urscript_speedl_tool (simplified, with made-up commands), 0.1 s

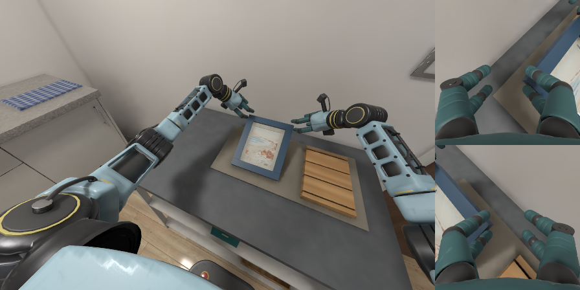R 351 384 497, -22 65 73, 92 -11 38, 50, tips 19 -33 131, 19 33 131, -19 33 131, -19 -34 131. L 131 383 600, 71 65 29, 29 11 -95, 50, tips 19 33 131, 19 -33 131, -19 -33 131, -19 34 131. Base. Head 26 46. Camera 529, 0 72 69, 100 0 0

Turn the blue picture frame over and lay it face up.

right: speedl(in_tool([-0.142, -0.030, 0.107, 0.00, 0.00, 0.00]), a=5)
right: rq_move(140)
right: set_thumb([0.000, 0.000, 0.000])
right: set_index([0.000, 0.000, 0.000])
right: set_middle([0.000, 0.000, 0.000])
right: set_ring([0.000, 0.000, 0.000])
left: speedl(in_tool([-0.143, 0.021, 0.109, 0.00, 0.00, 0.00]), a=5)
left: rq_move(142)
left: set_thumb([0.000, 0.000, 0.000])
left: set_index([0.000, 0.000, 0.000])
left: set_middle([0.000, 0.000, 0.000])
left: set_ring([0.000, 0.000, 0.000])
set_base([0.000, 0.000, 0.00])
set_head([0.00, 0.00])
